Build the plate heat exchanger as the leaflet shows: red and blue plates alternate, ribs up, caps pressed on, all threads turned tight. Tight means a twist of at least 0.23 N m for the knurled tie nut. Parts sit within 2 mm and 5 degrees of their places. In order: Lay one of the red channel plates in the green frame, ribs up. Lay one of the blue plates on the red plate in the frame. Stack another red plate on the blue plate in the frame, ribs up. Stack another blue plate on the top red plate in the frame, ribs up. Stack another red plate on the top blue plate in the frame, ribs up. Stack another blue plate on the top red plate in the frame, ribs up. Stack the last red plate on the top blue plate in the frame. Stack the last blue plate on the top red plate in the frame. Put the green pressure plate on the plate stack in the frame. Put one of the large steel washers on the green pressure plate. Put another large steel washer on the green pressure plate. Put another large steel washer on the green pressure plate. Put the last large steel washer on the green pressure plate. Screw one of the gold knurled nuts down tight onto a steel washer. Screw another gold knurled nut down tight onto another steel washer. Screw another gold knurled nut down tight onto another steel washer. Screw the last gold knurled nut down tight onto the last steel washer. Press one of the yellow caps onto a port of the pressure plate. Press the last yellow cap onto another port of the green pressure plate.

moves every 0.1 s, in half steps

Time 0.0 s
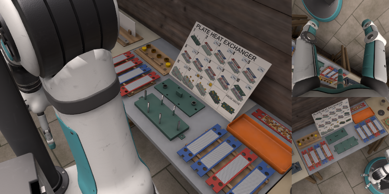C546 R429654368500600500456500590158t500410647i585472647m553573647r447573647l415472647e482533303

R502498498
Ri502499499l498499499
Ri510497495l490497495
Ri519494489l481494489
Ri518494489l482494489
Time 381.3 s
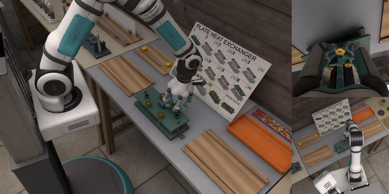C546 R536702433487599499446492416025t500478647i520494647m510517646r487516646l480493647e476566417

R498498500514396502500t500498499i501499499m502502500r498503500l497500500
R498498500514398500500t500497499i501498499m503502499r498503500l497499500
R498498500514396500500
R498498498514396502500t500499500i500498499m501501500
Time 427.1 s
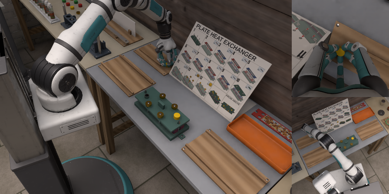C546 R535717525516597480488522597021t500481646i518494646m511515646r489514647l482494646e475599469

R500498500504500503500
R500498502505500505500
R499498504507500505500m492489493
R499498504509500506500
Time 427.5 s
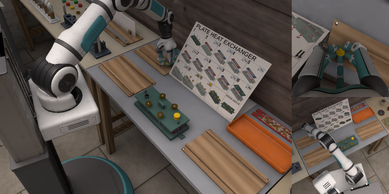C546 R535717526513598484488518598021t500481646i518494646m511515646r489514647l482494646e476599469

R501498504509500506500
R501498504509500508500
R499500506509500508500
R499500506509500506500
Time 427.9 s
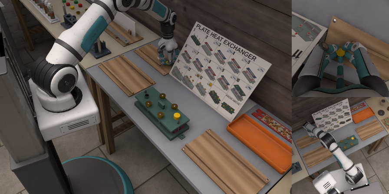C546 R535717528508599490487511598021t500481646i518494646m511515646r489514647l482494646e477599467

R499500506509500506500
R499500504509500508500
R501500504509500508500
R501500506509500506500
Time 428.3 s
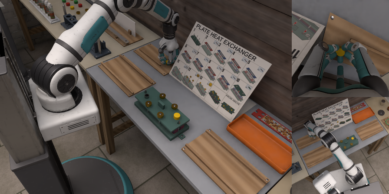C546 R535717529503600496487505599021t500481646i518494646m511515646r489514647l482494646e479599466

R499502506509500506500
R499502504507500505500t500508496i488504494m494492495r507490494l510504495
R498502502506500503500t500503499i496501498m498497498r503497498l503501498
R498502500t500499500i501500500m500501500r499500500l499500500
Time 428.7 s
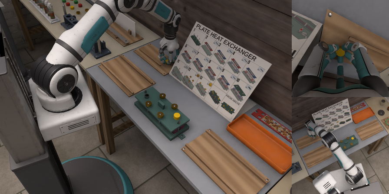C546 R535717530500600500487500599022t500480646i519494647m511516646r489515647l481494646e480598465

hold
Rt500499500i501500500m500500499r499500500
Rm501500500r500501500l499500500
Rt500497500i503499500m502502500r499502500l497499500
